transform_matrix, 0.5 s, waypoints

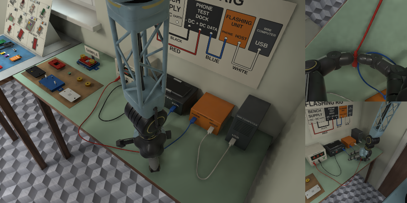R 560 -167 6, 21 8 -97, 58 79 19, 5, tips 0 -16 157, 30 120 161, 0 12 160, -30 120 161. Camera 248 -457 676, 52 50 -69, 71 -70 3
matrix: -0.789 0.578 0.209 0.560 0.603 0.794 0.081 -0.167 -0.119 0.190 -0.975 0.006; gripper: 0.005; thumb: 0.000 -0.016 0.157; index: 0.030 0.120 0.161; middle: 0.000 0.012 0.160; ring: -0.030 0.120 0.161

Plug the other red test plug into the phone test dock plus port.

matrix: -0.782 0.586 0.211 0.560 0.611 0.788 0.078 -0.167 -0.121 0.190 -0.974 0.025; gripper: 0.000; thumb: 0.000 -0.014 0.156; index: 0.030 0.105 0.171; middle: 0.000 0.007 0.157; ring: -0.030 0.105 0.171
